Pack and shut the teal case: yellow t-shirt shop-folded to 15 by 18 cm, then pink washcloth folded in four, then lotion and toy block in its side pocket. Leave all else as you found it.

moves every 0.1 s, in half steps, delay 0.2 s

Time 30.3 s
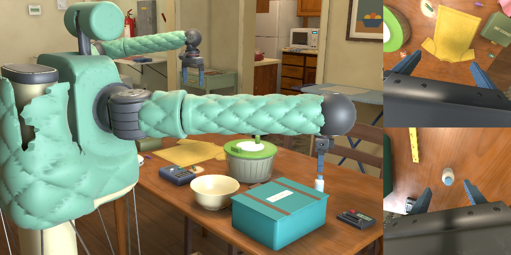C516 R624647615501600500532500595073e586562497 L501585726500600500436500577110e378547750

R439434476491520485504e495464488
R419440469493522484500e492468481
R410448467493522484504
R410464465491520485500
R415480468490520487500
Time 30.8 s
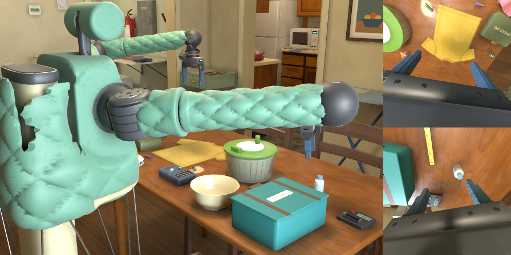C516 R608631609514599493549500587086e584553489 L501585726500600500436500577110e377547750

R419492469490518490500
R420498471489516491500e503492513
R422498469489514491500e503490518
R420498471490514490503e505492519
R419500469492514491500e505498519
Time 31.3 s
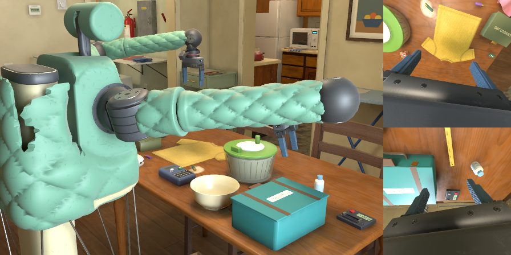C516 R587629601522596482562501579086e583551487 L501585726500600500436500577110e378548750

R420502471491514492500e507498524
R420504471489514491500e509498530
R420506471489514491500e509500536
R420510471491514492500e509504539
R422512469491514492500e510504542
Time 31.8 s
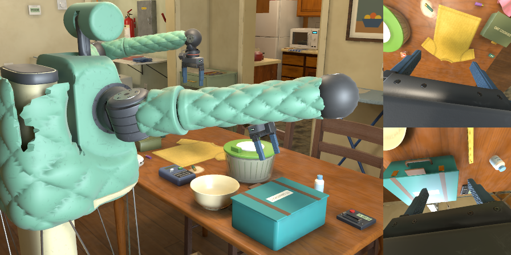C516 R566630593528592471571501570089e584549491 L501585726500600500436500577110e378548750

R428512471491514492500e510504545
R435512475491512492500e511506543
R453510482494508495500e507506539
R466506488495506496500
R481504492
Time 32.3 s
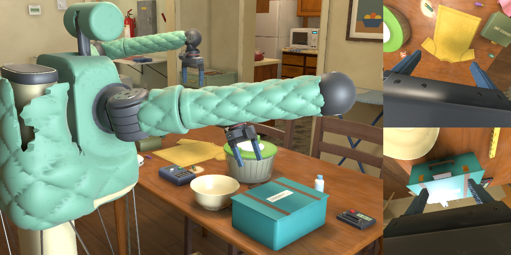C516 R549634587530587461578500562089e586550499 L501585726500600500436500577110e378547750

hold
hold
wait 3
R500498497
hold
hold
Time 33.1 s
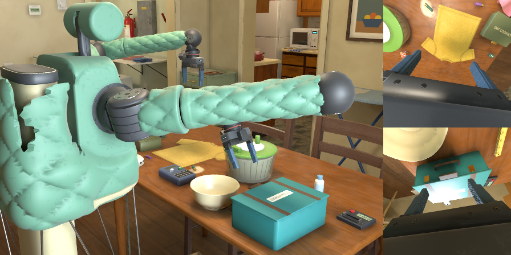C516 R547635586530586460579500561089e586550500 L501585727500600500436500577110e378548750

hold
R502506494
R505516491
R509528486
R511536483501500498496
R512538482
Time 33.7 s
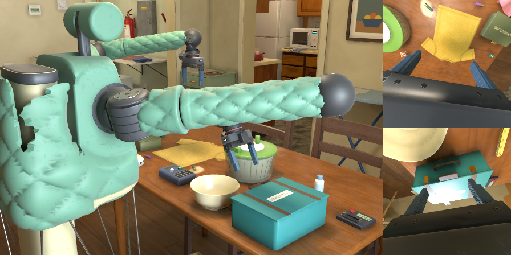C516 R549638584530586460579500561089e586552499 L501585726500600500436500577110e378548750

R512538482
R511538483
R513538485500500500496
R511534486e501516496
R509528486e501512496
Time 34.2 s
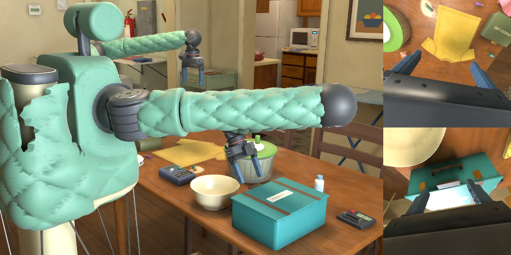C516 R552649580531586460579500561081e586558495 L501585726500600500436500577110e378548750

R506520489e501508498
R505514491
R501508496
hold
hold
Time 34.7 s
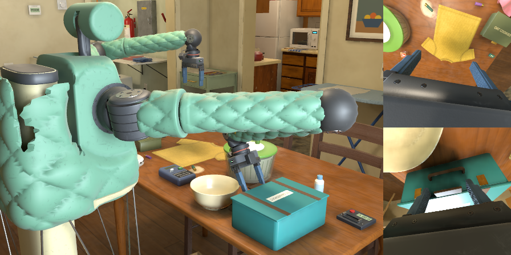C516 R554654578531586460579500561081e585560493 L501585726500600500436500577110e378548750

hold
R498496499500500500497
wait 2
R498498499500500500497
hold
R498498499501500498497
